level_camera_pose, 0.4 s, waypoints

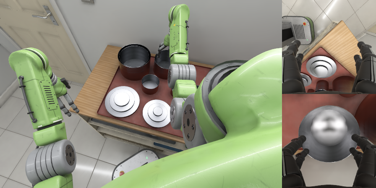R 174 598 618, 0 100 0, -96 0 26, 105, tips 18 -61 146, 18 60 147, -18 61 147, -18 -61 147. L -346 560 289, 0 100 0, -50 0 87, 126, tips 18 74 147, 18 -74 147, -18 -74 147, -18 74 147. Base. Head -30 60. Camera 740, 0 87 50, 100 0 0
R544650405500600500404500526105t500500500i500500500m500500500r500500500 L413640322500600500450500587126t500500500i500500500m500500500r500500500 B500500500 E500500

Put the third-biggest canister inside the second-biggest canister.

R544651405500600500404500526111t500496500i500505500m500504500r500496500 L414640322500600500450500587126
